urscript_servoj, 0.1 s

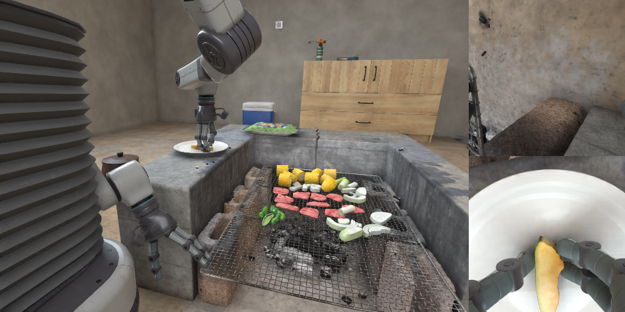R joints 63 21 -58 76 39 -83 -130, 690 -167 363, 0 0 -100, -99 10 0, 19, tips 0 -18 146, 12 16 146, -12 19 147. L joints 52 -17 -131 41 17 -17 36, 285 -264 171, -1 -51 -86, 0 86 -51, 126, tips 0 75 146, 12 -74 147, -12 -74 147. Torso joints 23. Camera -191 -542 593, 92 29 -27, 30 -95 1
servoj([1.0991, 0.3651, -1.0124, 1.3336, 0.6856, -1.4409, -2.2727]) # right
rq_move(217) # right
set_thumb([0.000, -0.018, 0.146]) # right
set_index([0.012, 0.016, 0.146]) # right
set_middle([-0.012, 0.019, 0.147]) # right
servoj([0.9043, -0.2959, -2.2940, 0.7164, 0.2948, -0.2897, 0.6233]) # left
rq_move(0) # left
set_thumb([0.000, 0.075, 0.146]) # left
set_index([0.012, -0.074, 0.147]) # left
set_middle([-0.012, -0.074, 0.147]) # left
set_torso([0.023])

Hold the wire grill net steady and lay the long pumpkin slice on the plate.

servoj([1.1009, 0.3676, -1.0099, 1.3432, 0.6871, -1.4500, -2.2696]) # right
rq_move(209) # right
set_thumb([0.000, -0.020, 0.146]) # right
set_index([0.012, 0.018, 0.146]) # right
set_middle([-0.012, 0.021, 0.147]) # right
servoj([0.9120, -0.3131, -2.3270, 0.7097, 0.3563, -0.3174, 0.6041]) # left
rq_move(18) # left
set_index([0.012, -0.064, 0.149]) # left
set_middle([-0.012, -0.062, 0.151]) # left
